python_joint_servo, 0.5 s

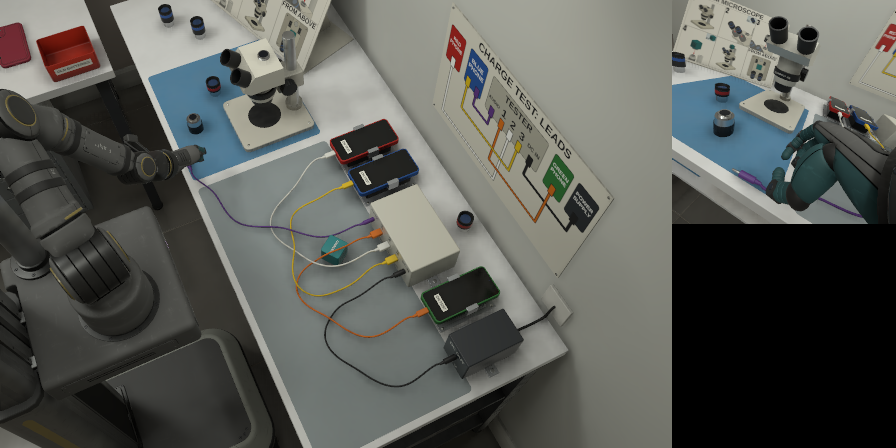R joints -105 51 -38 130 23 -24 72, 289 349 61, 4 44 -90, 100 0 4, 6, tips 14 26 90, 15 53 92, 5 36 62. Torso joints 585. Base. Camera 219 -595 1300, 22 45 -87, 90 -43 0
arm.servo_j([-1.839, 0.894, -0.661, 2.264, 0.396, -0.410, 1.258])
arm.gripper.move(0.006)
arm.move_thumb(0.014, 0.026, 0.090)
arm.move_index(0.015, 0.053, 0.092)
arm.move_middle(0.005, 0.036, 0.062)
torso.move(0.585)
base.move(0.000, 0.000, 0.000)

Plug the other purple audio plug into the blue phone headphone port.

arm.servo_j([-1.807, 0.953, -0.617, 2.233, 0.401, -0.447, 1.275])
arm.move_thumb(0.015, 0.025, 0.090)
